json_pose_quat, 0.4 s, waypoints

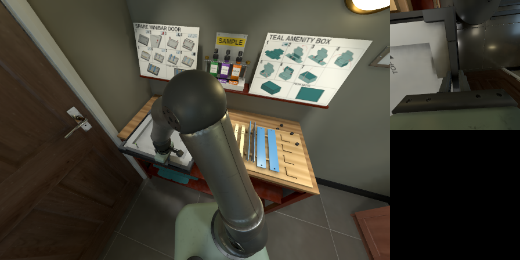R 354 275 56, 2 4 -100, -93 37 0, 17. Base. Camera 10 145 698, 65 -4 -75, -6 -100 0
{"arm": {"position": [0.354, 0.275, 0.056], "rotation": [0.017, -0.560, 0.829, 0.012], "gripper": 0.017}, "base": [0.000, 0.000, 0.000]}

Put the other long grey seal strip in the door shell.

{"arm": {"position": [0.353, 0.275, 0.053], "rotation": [0.007, -0.560, 0.828, 0.004], "gripper": 0.000}}
